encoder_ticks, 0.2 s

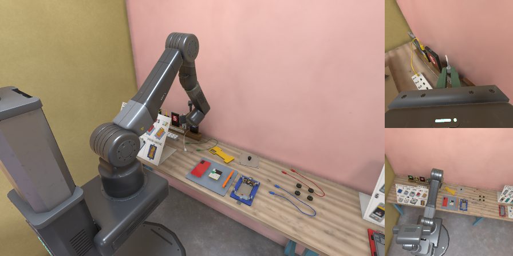R joints 4 60 84 101 46 -139, 648 131 124, 55 67 -49, 77 -64 0, 8. Torso joints 439. Base. Camera -228 -478 711, 72 45 -52, 54 -84 2
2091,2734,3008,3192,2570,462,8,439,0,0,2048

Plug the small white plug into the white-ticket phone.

2089,2745,3004,3193,2564,458,0,439,0,0,2048
